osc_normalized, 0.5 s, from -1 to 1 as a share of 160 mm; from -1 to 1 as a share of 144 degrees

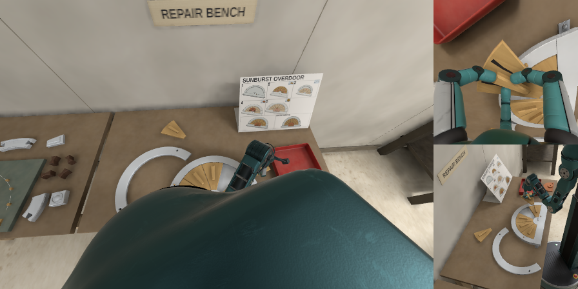R 193 -355 926, 1 2 -100, -6 100 1, 25, tips 0 -27 135, 15 9 136, -16 9 136. Base. Head -37 61. Camera 83 -40 1620, 39 -30 -87, -60 -80 0

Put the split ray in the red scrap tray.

[-0.368, -0.729, -0.005, 0.006, 0.001, -0.077, 0.86, 0.000, -0.008, 0.008, -0.006, 0.000, 0.000, 0.006, 0.000, 0.000, 0.000, 0.000, 0.000, 0.000, 0.000]
